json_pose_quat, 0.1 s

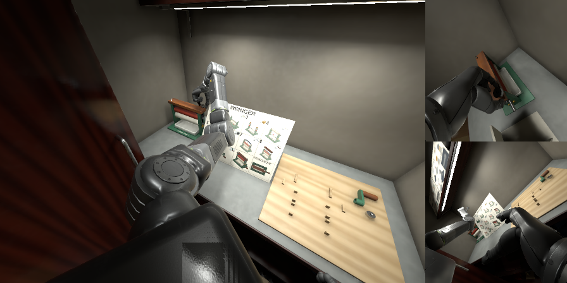R 197 -21 182, -28 96 6, 96 27 3, 96, tips 15 -12 123, 21 106 124, 4 106 125, -13 107 122, -28 104 102. L 319 773 210, 2 0 -100, 44 -90 1, 20, tips 15 -23 124, 15 -71 125, 7 -44 74, -10 -40 66, -21 -39 60. Base. Head 63 41. Camera 28 77 591, 34 67 -66, 89 -45 0
{"right": {"position": [0.197, -0.021, 0.182], "rotation": [0.574, -0.403, -0.554, -0.448], "gripper": 0.096, "thumb": [0.015, -0.012, 0.123], "index": [0.021, 0.106, 0.124], "middle": [0.004, 0.106, 0.125], "ring": [-0.013, 0.107, 0.122], "little": [-0.028, 0.104, 0.102]}, "left": {"position": [0.319, 0.773, 0.210], "rotation": [0.004, 0.974, 0.227, 0.007], "gripper": 0.020, "thumb": [0.015, -0.023, 0.124], "index": [0.015, -0.071, 0.125], "middle": [0.007, -0.044, 0.074], "ring": [-0.010, -0.040, 0.066], "little": [-0.021, -0.039, 0.060]}, "base": [0.000, 0.000, 0.000], "head": [1.100, 0.720]}

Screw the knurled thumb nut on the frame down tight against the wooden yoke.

{"right": {"position": [0.198, -0.021, 0.182], "rotation": [0.575, -0.403, -0.554, -0.448]}, "left": {"position": [0.318, 0.774, 0.211], "rotation": [0.000, 0.913, 0.408, 0.004], "index": [0.015, -0.070, 0.125]}}
